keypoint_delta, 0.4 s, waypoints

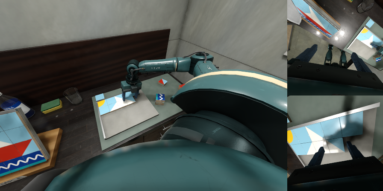R -86 448 414, -17 98 -8, 87 19 46, 72. L -391 124 142, 0 100 -1, 71 0 71, 110. Base. Head -45 46. Camera 499, 0 72 70, 100 0 0

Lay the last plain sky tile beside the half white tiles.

R337495516538521520542486518 L500500500 B500500500
